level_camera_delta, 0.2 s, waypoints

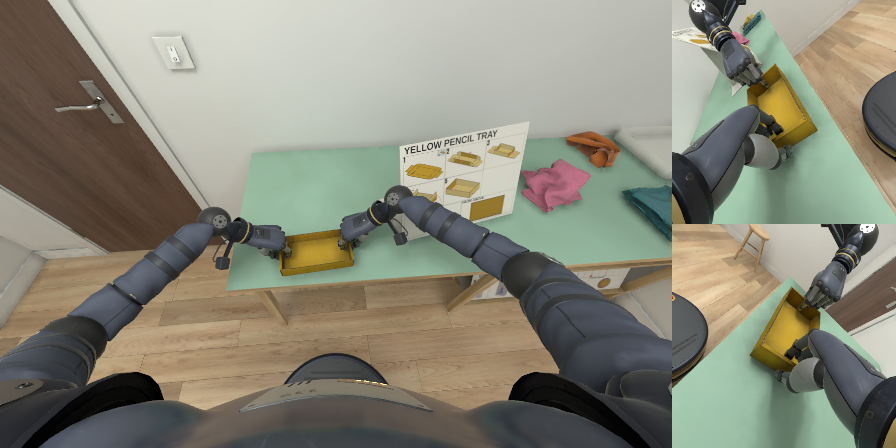R 46 653 370, -7 100 -1, -99 -7 -15, 0, tips 15 42 124, 16 65 123, 6 45 62, -11 43 56, -22 42 51. L -170 653 336, 7 100 1, -99 7 -15, 0, tips 15 -43 123, 16 -66 124, 7 -45 62, -10 -43 56, -22 -42 51. Base. Head 0 55. Camera 673, 0 82 57, 100 0 0

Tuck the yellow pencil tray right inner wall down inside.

R500501500500500500517t500482500i499509501m500498506r500498503l500499503 L500501500500500500516t500517501i500493501m500500506r500501504l500501503 B500500500 E499500
